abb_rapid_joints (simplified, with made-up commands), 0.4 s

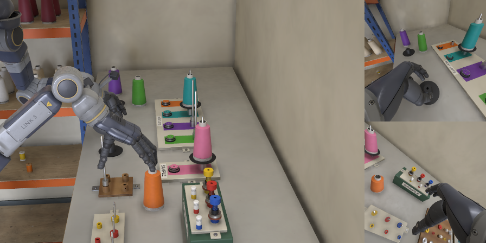R joints 74 65 -52 100 60 -92 7, 478 -406 1087, 0 0 -100, 100 -1 0, 96, tips 15 -12 123, 21 106 124, 4 106 125, -13 107 122, -28 104 102. L joints 70 29 -101 114 -18 -106 127, 439 276 908, 50 0 -87, 0 -100 -1, 41, tips 15 -19 124, 24 -75 125, 7 -74 125, -10 -40 66, -21 -39 60. Torso joints 620. Base. Camera 530 -1515 1693, 6 91 -41, 100 -8 -1
T_ROB_R: MoveAbsJ [74.2,64.9,-52.1,99.9,60.5,-91.7,7.0], v10, fine, tool0;
T_ROB_R: g_MoveTo 96.0;
T_ROB_R: Set_thumb [15.0,-12.0,123.1];
T_ROB_R: Set_index [21.1,105.6,124.2];
T_ROB_R: Set_middle [4.0,106.3,125.3];
T_ROB_R: Set_ring [-12.5,106.7,121.6];
T_ROB_R: Set_little [-28.1,104.4,102.2];
T_ROB_L: MoveAbsJ [69.5,29.5,-100.5,114.0,-18.4,-106.4,127.4], v10, fine, tool0;
T_ROB_L: g_MoveTo 41.0;
T_ROB_L: Set_thumb [14.6,-18.6,124.0];
T_ROB_L: Set_index [24.0,-74.7,125.5];
T_ROB_L: Set_middle [6.8,-74.4,125.1];
T_ROB_L: Set_ring [-9.7,-40.1,66.2];
T_ROB_L: Set_little [-20.9,-39.1,59.6];
Set_torso [620.4];
Set_base [0.0,0.0,0.0];

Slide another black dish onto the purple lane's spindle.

T_ROB_R: MoveAbsJ [74.2,64.8,-52.2,99.9,60.4,-91.7,7.0], v10, fine, tool0;
T_ROB_R: Set_thumb [14.9,-12.0,123.1];
T_ROB_L: MoveAbsJ [74.8,28.9,-107.5,109.6,-18.9,-100.4,131.7], v100, fine, tool0;
T_ROB_L: g_MoveTo 41.1;
T_ROB_L: Set_thumb [14.7,-18.4,124.0];
T_ROB_L: Set_index [24.0,-74.8,125.5];
T_ROB_L: Set_middle [6.7,-74.5,125.1];
T_ROB_L: Set_ring [-9.8,-40.2,66.4];
T_ROB_L: Set_little [-21.4,-39.1,58.9];
Set_base [-0.1,0.0,0.0];
